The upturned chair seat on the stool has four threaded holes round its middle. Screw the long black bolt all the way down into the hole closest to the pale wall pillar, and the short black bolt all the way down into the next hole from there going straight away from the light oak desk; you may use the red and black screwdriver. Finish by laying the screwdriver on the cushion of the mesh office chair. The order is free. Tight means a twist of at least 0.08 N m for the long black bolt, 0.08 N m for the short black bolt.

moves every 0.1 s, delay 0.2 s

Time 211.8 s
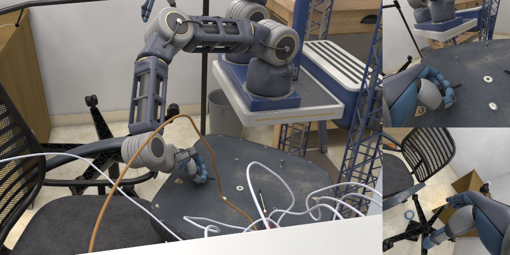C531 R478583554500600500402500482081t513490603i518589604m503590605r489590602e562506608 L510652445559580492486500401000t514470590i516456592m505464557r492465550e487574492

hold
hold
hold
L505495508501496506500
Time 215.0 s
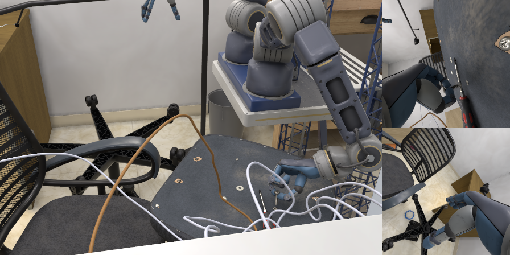C531 R478583554500600500402500482081t513490603i518589604m503590605r489590602e562506608 L548647421442566453568509428000t514470590i516456592m505464557r492465550e554554457

L499504500501500493500
L499504500501500496500
L500504501
hold
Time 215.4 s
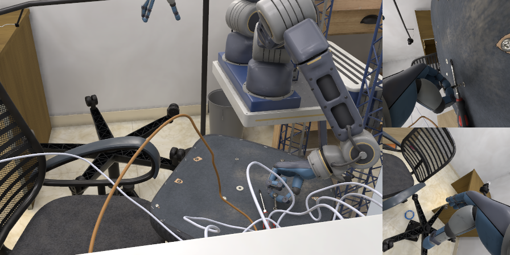C531 R478583554500600500402500482081t513490603i518589604m503590605r489590602e562506608 L548649421448573455569504428000t514470590i516456592m505464557r492465550e550554458

L501501500
L500500500
L499500500
L499500500499500501500
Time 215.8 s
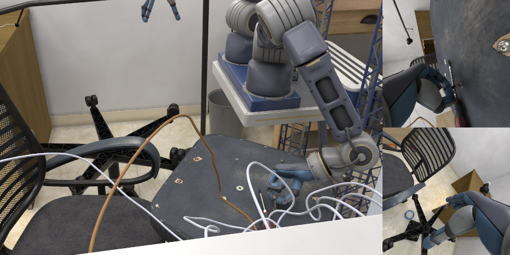C531 R478583554500600500402500482081t513490603i518589604m503590605r489590602e562506608 L548650421448573455569504428000t514470590i516456592m505464557r492465550e550554458

L500500501499500503500
L502500501499500506500
L502500501498500508500
L503500501497500509500
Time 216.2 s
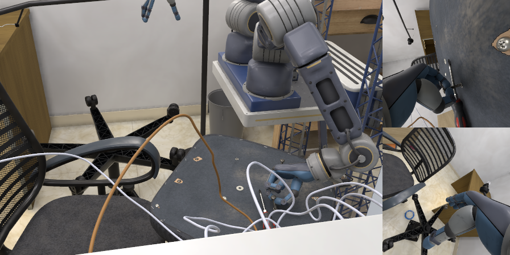C531 R478583554500600500402500482081t513490603i518589604m503590605r489590602e562506608 L547650421445570454569507428000t514470591i516456592m505464557r492465550e552555457

L503500501498500508500
L503500501499500505500
L502500501499500503500
L501500501500500501500
